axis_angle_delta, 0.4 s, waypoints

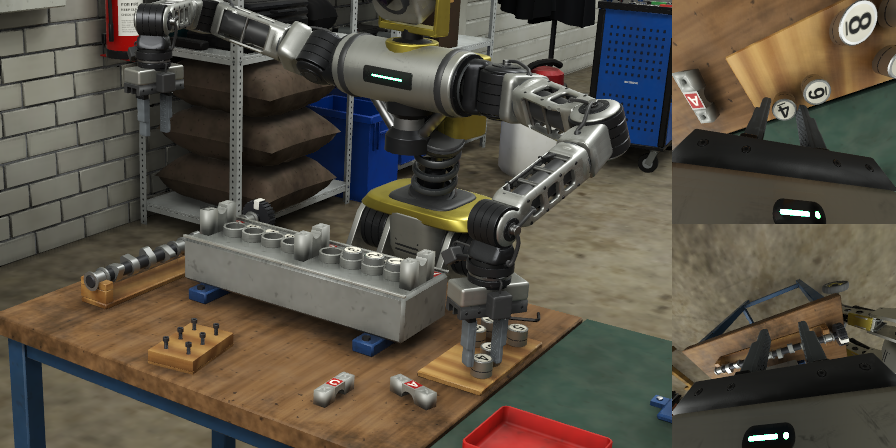R 390 -350 227, 0 0 -100, -100 0 0, 40. L 455 481 42, 0 0 -100, -89 46 0, 37. Base. Camera 1742 1293 738, -72 -62 -31, -66 75 4

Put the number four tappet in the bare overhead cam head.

right position: 0.0 0.0 0.0
left position: 0.0 0.0 0.7; rotation: -0.05 -1.00 0.05 0.1; gripper: 2.6
base: 0.0 0.0 0.1
